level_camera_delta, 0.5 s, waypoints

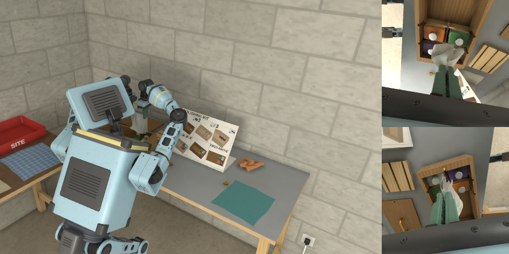R -237 862 1695, -5 100 3, -43 0 -90, 3. L -324 864 1737, 23 97 -11, 42 0 91, 3. Base. Camera 1137, 3 48 88, 100 -6 0

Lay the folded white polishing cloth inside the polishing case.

R501500499500500500503 L500500500500500500502 B514573517
